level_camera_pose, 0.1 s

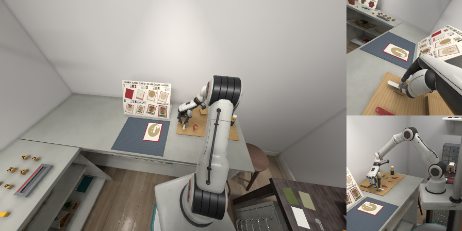R 83 710 601, -5 97 -22, -98 0 20, 0, tips 22 55 176, 22 85 178, 9 63 94, -14 59 83, -31 58 75. Base. Camera 1566, 0 73 69, 100 0 0
R521677400495597478402500520000t500500500i500500500m500500500r500500500l500500500 B500500500

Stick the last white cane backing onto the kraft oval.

R511673400495597477402500520000t500504499i500497499m500500501
